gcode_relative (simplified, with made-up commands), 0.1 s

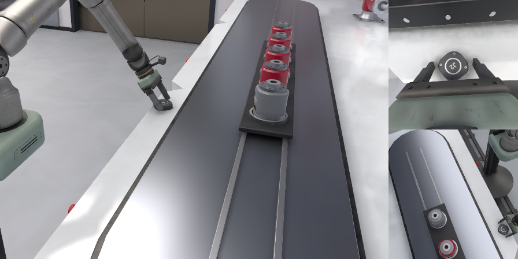R 588 -314 790, 2 -54 -84, -100 -3 0, 96. Base. Camera -829 -706 1451, 87 16 -47, 21 -98 6

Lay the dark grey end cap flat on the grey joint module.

G91 G1 X0.0 Y0.0 Z0.0 A0.0 B0.0 C0.2 S44.5
